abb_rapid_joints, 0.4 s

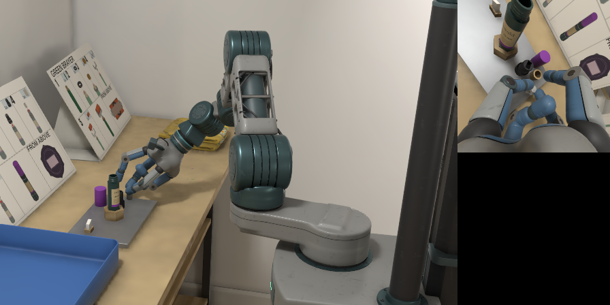R joints 11 62 40 110 -50 20 24, 562 -309 50, 69 20 -70, 27 -96 0, 8, tips 0 -13 157, 38 0 158, 0 15 157, 23 0 98. Torso joints 507. Base. Camera 142 1242 761, 11 -93 -36, -99 -13 5
MoveAbsJ [11.3,62.0,39.7,109.6,-49.9,20.2,23.8], vmax, fine, tool0;
g_MoveTo 8.3;
Set_thumb [0.0,-12.7,157.0];
Set_index [38.5,0.0,157.6];
Set_middle [0.0,14.6,157.0];
Set_ring [23.5,0.0,98.3];
Set_torso [506.9];
Set_base [0.0,0.0,0.0];

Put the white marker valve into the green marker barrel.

MoveAbsJ [11.5,67.7,34.0,118.9,-62.9,17.6,21.5], vmax, fine, tool0;
g_MoveTo 0.0;
Set_thumb [0.0,-9.3,155.5];
Set_index [38.9,0.0,157.7];
Set_middle [0.0,9.8,154.5];
Set_ring [23.3,0.0,98.9];
Set_base [0.2,0.0,0.0];
